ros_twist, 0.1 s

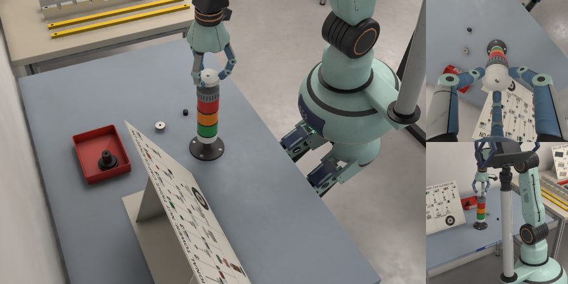R 426 55 1044, 0 1 -100, -14 99 1, 48, tips 0 -33 146, 28 15 146, -28 16 146. Base. Camera 769 804 1712, -29 -61 -74, -91 41 2

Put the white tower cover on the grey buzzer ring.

twist: {linear: {x: 0.001, y: 0.001, z: -0.019}, angular: {x: 0.00, y: 0.00, z: 0.00}}
gripper: {position: 0.033}
thumb: {thumb_x: 0.000, thumb_y: 0.000, thumb_z: 0.000}
index: {index_x: 0.000, index_y: 0.000, index_z: 0.000}
middle: {middle_x: 0.000, middle_y: 0.000, middle_z: 0.000}
cmd_vel: {linear: {x: 0.000, y: 0.000}, angular: {z: 0.00}}
